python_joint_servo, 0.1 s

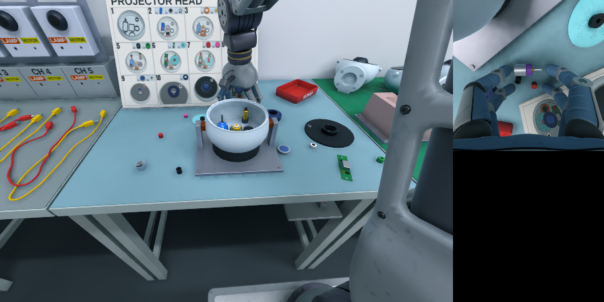R joints -14 16 103 -5 58 -39, 813 110 779, 9 -6 -99, 55 83 0, 55, tips 19 -36 147, 18 36 147, -18 33 146, -18 -32 146. Torso joints 95. Base. Head -4 43. Camera 317 184 1071, 73 -5 -68, -7 -100 0
arm.servo_j([-0.251, 0.272, 1.795, -0.095, 1.006, -0.688])
arm.gripper.move(0.055)
arm.move_thumb(0.019, -0.036, 0.147)
arm.move_index(0.018, 0.036, 0.147)
arm.move_middle(-0.018, 0.033, 0.146)
arm.move_ring(-0.018, -0.032, 0.146)
torso.move(0.095)
base.move(0.000, 0.000, 0.000)
head.move(-0.068, 0.752)

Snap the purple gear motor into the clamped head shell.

arm.servo_j([-0.251, 0.262, 1.776, -0.093, 1.035, -0.691])
arm.gripper.move(0.057)
arm.move_index(0.018, 0.037, 0.147)
arm.move_middle(-0.018, 0.035, 0.147)
arm.move_ring(-0.018, -0.035, 0.146)
head.move(-0.070, 0.752)
